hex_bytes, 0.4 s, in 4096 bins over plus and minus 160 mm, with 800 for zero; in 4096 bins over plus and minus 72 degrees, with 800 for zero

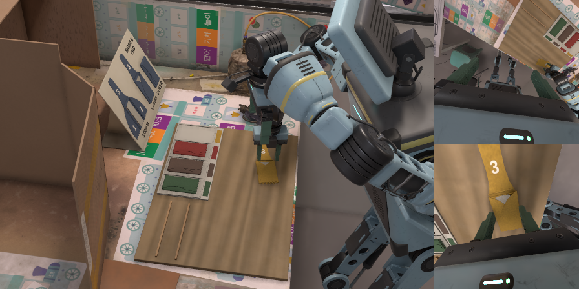R 213 1426 1597, 1 100 -1, 100 -1 6, 51. L 124 925 1155, 0 100 0, -16 0 99, 110. Base. Camera 2251, 2 65 76, 100 -3 0

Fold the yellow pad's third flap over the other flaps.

87A7F37DB80080080089E800800800800800800000800800800
